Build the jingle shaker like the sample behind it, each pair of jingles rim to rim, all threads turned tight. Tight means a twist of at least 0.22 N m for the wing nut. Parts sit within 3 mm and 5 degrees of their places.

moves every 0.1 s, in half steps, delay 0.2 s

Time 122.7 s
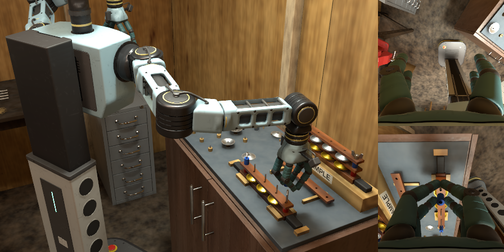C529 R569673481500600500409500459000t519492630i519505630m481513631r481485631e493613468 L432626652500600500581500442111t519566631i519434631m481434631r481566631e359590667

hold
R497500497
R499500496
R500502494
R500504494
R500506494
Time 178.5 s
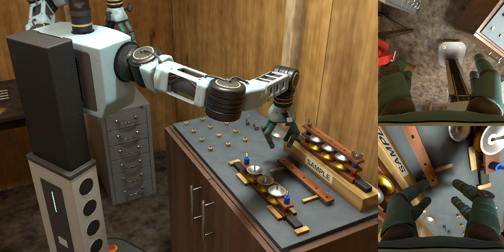C529 R573679549500600499400500495039t518472631i519528631m481528631r481472631e523614489 L431626652500600500581500442111t519566631i519434631m481434631r481566631e359590667

R526512652502544499500
R527514650502542499500
R526524645502534499500
R521538632502526499500
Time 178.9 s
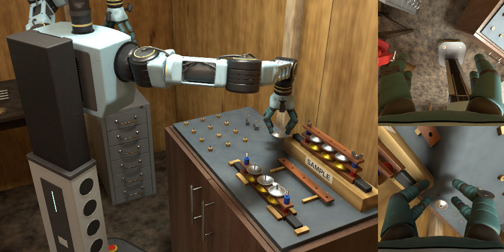C529 R579682579499600499403499525039t518472631i519528631m481528631r481472631e539606518 L432626652500600500581500442111t519566631i519434631m481434631r481566631e359590667

R515548593
R507548552
R504532518
hold
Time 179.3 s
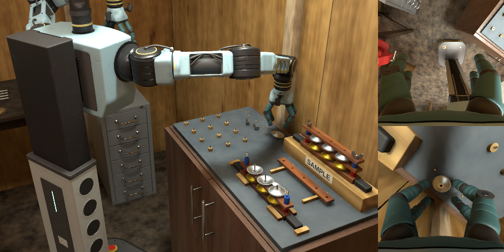C529 R583689597499600499406499535039t518472631i519528631m481528631r481472631e540608537 L431626653500600500581500442111t519566631i519434631m481434631r481566631e359590667

hold
R498500499501500498500
hold
hold
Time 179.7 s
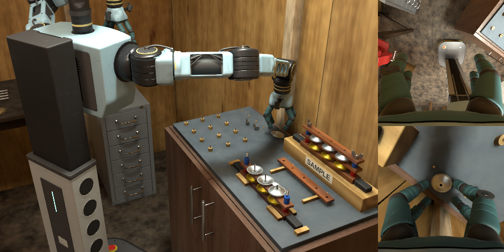C529 R583692598500600500407500535039t518472631i519528631m481528631r481472631e540610540 L431626652500600500581500442111t519566631i519434631m481434631r481566631e359590667

R502504499502492515500
R505510497505486530500
R501522498506486531500
R494530498505490520500
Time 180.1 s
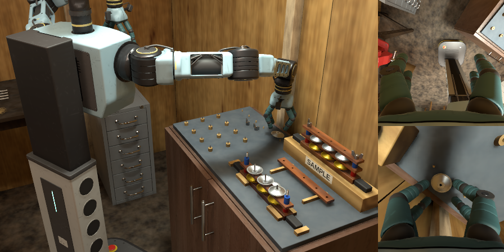C529 R584693598492600501406492532039t518472631i519528631m481528631r481472631e539613544 L431626652500600500581500442111t519566631i519434631m481434631r481566631e359590667

R492532498
R492526498501498502500
R494516498
hold
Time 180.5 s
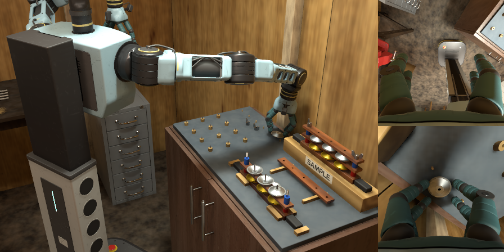C529 R583698598483598502405483527039t518472631i519528631m481528631r481472631e538618549 L431626652500600500581500442111t519566631i519434631m481434631r481566631e359590667

hold
hold
Rt500505500i500494500m500495500r500505500
hold
Rt500505500m500495500
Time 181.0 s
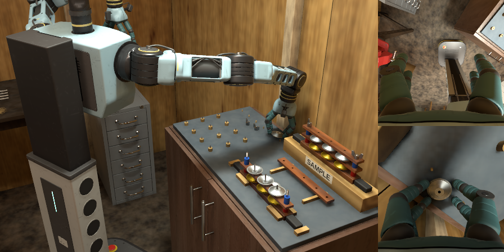C529 R583699598483598503405483527039t518472631i519528631m481528631r481473631e538619549 L431626652500600500581500442111t519566631i519434631m481434631r481566631e359590667

Rt500505500i500494500m500495500r500505500
Rt500505500i500494500m500495500r500505500
Rt500505500i500494500m500495500r500505500
Rt500506500i500494500m500495500r500505500
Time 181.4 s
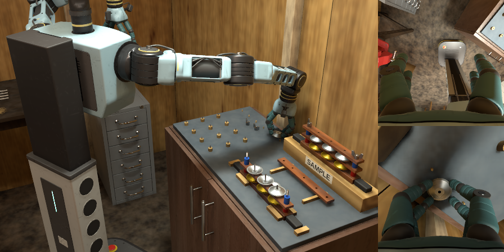C529 R583699599483598503405483527025t518479631i519521631m481522631r481478631e538619549 L431626652500600500581500442111t519566631i519434631m481434631r481566631e359590667

Rt500506500i500499500m500495500r500499500
Rt500503499i500495498m500497499r500504499
Rt500506497i500490496m500491497r500508497
Rt500509496i500485494m500486495r500513495
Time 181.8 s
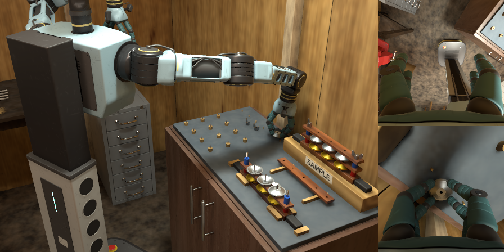C529 R583699599483598503405483527020t519483632i519518632m481520632r481481631e538619549 L431626652500600500581500442111t519566631i519434631m481434631r481566631e359590667

Rr500514495
R497490497m500486495
R496476499r500505498
R497446495500498500500t500504499i500493498m500496499r500502500
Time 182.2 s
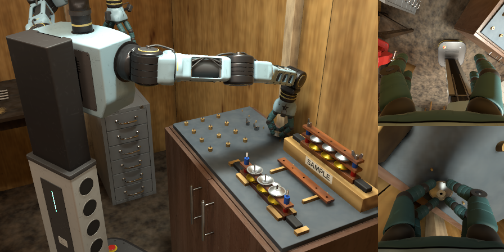C529 R583699598483598503405483527013t519485630i519514630m481512629r481491627e538618549 L431626652500600500581500442111t519566631i519434631m481434631r481566631e359590667

R493410488500494500500t500503499i500496499m500496499r500503500
R487398463499486498500t500499502i500504504m500503503r500496504e513438433
R485426461t500500502i500503504m500502503r500497504
R488466474500492500500t500500502i500502503m500501503r500498503
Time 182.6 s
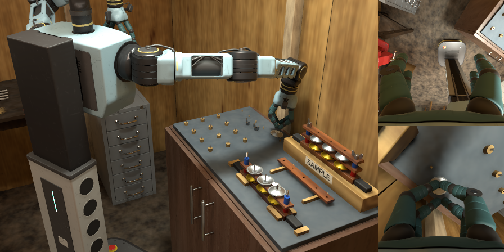C529 R582686596484599502404484524000t519491629i519505628m481507628r481493628e540611541 L431626653500600500581500442111t519566631i519434631m481434631r481566631e359590667

Rt500503501i500498501m500498501r500502501
Rt500504501i500496501m500497501r500504501
R498498499t500504500m500496500r500504500
Rt500502499i500498499m500498499r500502499
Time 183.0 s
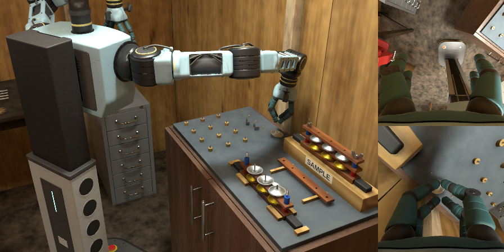C529 R581682593484599501403484521000t519492631i519507631m481508631r481491631e540608537 L431626652500600500581500442111t519566631i519434631m481434631r481566631e359590667

Rt500505498i500493497m500494498r500506498
R496488499
R498476499m500494498r500506498
R498446499
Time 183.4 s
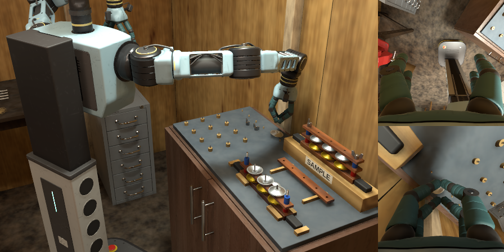C529 R581682593483599501404484520000t519493631i519506631m481506631r481493631e540608537 L431626652500600500581500442111t519566631i519434631m481434631r481566631e359590667

R498416499
R496394499m500495498r500505498
R496388499i500494498
R496404499t500503499
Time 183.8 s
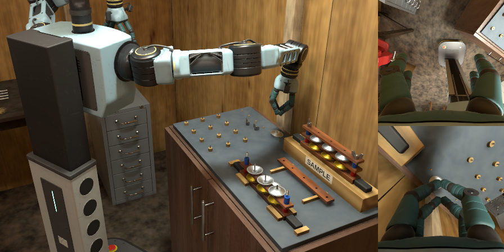C529 R581669593484599501403484520000t519494631i519506631m481506631r481494631e540603535 L431626652500600500581500442111t519566631i519434631m481434631r481566631e359590667

R496428499t500503498i500495497
R496458499
Rr500504498
Rm500496498
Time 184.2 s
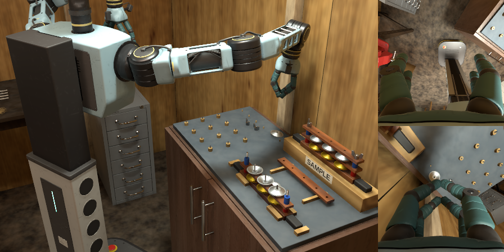C529 R581656593484599501403484521000t519494631i519506631m481506631r481494631e540600534 L431626652500600500581500442111t519566631i519434631m481434631r481566631e359590667

Rt500503499
hold
Rt500502499
R499508502502486499500t500499500i500499499m500499499r500501499
R500520506504468499500t500490500i500510500m500509500r500491500
R502534509509448498500t500482500i500519500m500518500r500482500
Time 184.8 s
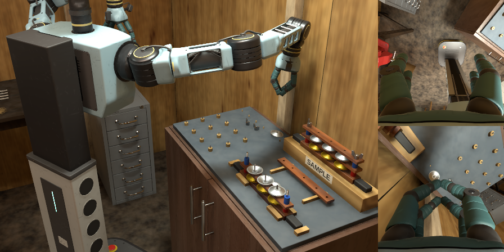C529 R581654593483599501404484520000t519493631i519506631m481506631r481493631e540599534 L431626652500600500581500442111t519566631i519434631m481434631r481566631e359590667

R501544511511434497500t500482500i500520500m500519500r500481500
R501548511511428497500i500514500r500487500
R501548511511426497500
R503548511511426497500t500499500i500502500m500502500
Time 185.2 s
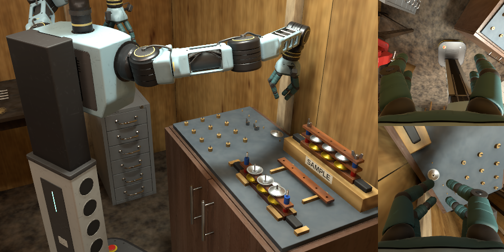C529 R581660595484599501402484493026t519478631i519520631m481520631r481480631e540601536 L431626652500600500581500442111t519566631i519434631m481434631r481566631e359590667

R503548511514424495500
R504550509514424495500
R502550509514426495500t500501500i500499500e497518518
R500550506513426497500e497518518
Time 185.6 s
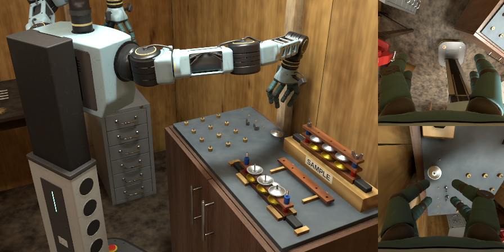C529 R583670597485599501418489443037t519473631i519527631m481526631r481474631e540606539 L431626652500600500581500442111t519566631i519434631m481434631r481566631e359590667

R500550506513426497500e497520518
R501552504513432497500
R501556504511444497500
R499556502509462498500
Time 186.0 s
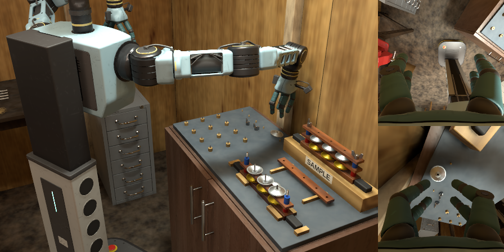C529 R583680599486599502452495412036t519474631i519526631m481526631r481474631e540610542 L431626652500600500581500442111t519566631i519434631m481434631r481566631e359590667

R498554499
R496538499
hold
hold
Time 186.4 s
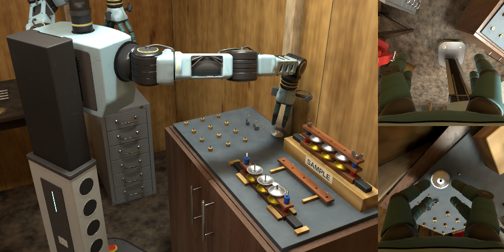C529 R584689599486599504472500404035t519474631i519526631m481526631r481474631e539613544 L431626652500600500581500442111t519566631i519434631m481434631r481566631e359590667

hold
R496510499
R496522499499502498500
R494536500
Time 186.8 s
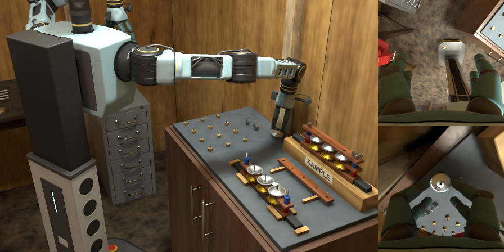C529 R583691599486599504472500404035t519474631i519526631m481526631r481474631e539614544 L431626652500600500581500442111t519566631i519434631m481434631r481566631e359590667

R494540500
R494534500
R494522500
hold
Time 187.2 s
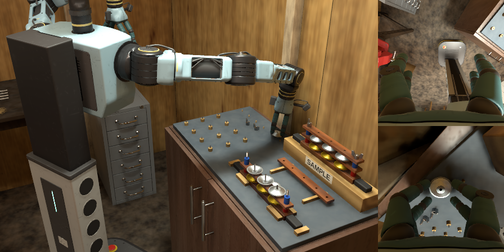C529 R583698599487599503471500404035t519474631i519526631m481526631r481474631e539617546 L431626652500600500581500442111t519566631i519434631m481434631r481566631e359590667

R496502499
hold
hold
Rt500505500i500495500m500495500r500505500
hold
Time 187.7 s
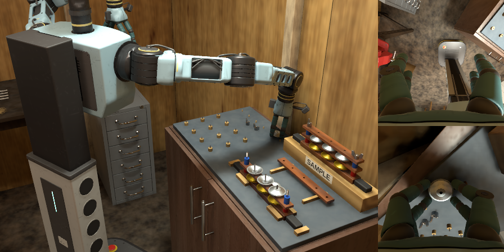C529 R583700600487599504471500404035t519474631i519526631m481526631r481474631e538618547 L431626652500600500581500442111t519566631i519434631m481434631r481566631e359590667

Rm500495500r500505500
Rt500505500i500495500m500495500r500502500
Rt500505500i500495500m500495500r500499500
Rt500505500m500495500r500499500
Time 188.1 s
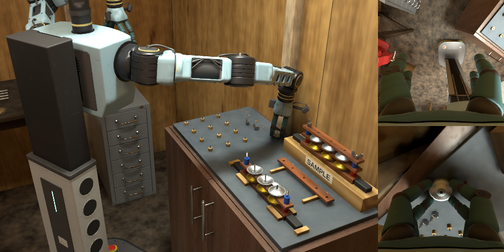C529 R582700600487599504471500404026t519479631i519521631m481522631r481478631e538618547 L431626652500600500581500442111t519566631i519434631m481434631r481566631e359590667

Rt500505500i500498500m500494500
Rt500501500i500501500m500494500
Rm500494500
Rt500500499m500493499
Rm500493499
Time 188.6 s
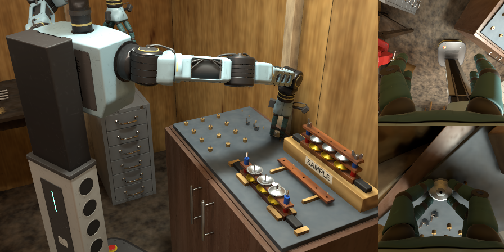C529 R582699600487599504471500404023t519481632i519519631m481518632r481477631e538618547 L431626652500600500581500442111t519566631i519434631m481434631r481566631e359590667

Rm500492499
R498502499t500505499i500495499m500493498r500505499
Rt500508498i500490497m500488495r500511497
R498494499t500509498i500489497m500487495r500512497
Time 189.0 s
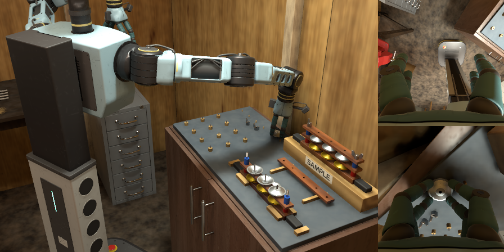C529 R582699599487599504471500404024t519480631i519520631m481517632r481476631e538618547 L431626652500600500581500442111t519566631i519434631m481434631r481566631e359590667

R498476499
R497444495500504500500t499507498i500492497m500489496r500506498
R495406486501508498500t499506498i500493498m500491497r500505499
R487392462501518498500
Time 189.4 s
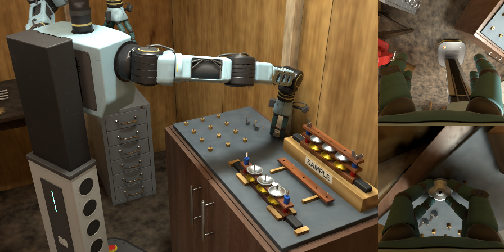C529 R583697600487599503471500404022t519480631i519519631m481516632r481480631e539616545 L432626653500600500581500442111t519566631i519434631m481434631r481566631e359590667

R476402426499528498500t499507498i500492497m500489496r500506498
R466430392497534497500t499508498i500491497r500507498
R460462370497538497500m500488495r500508497
R458484359497540497500t499508497
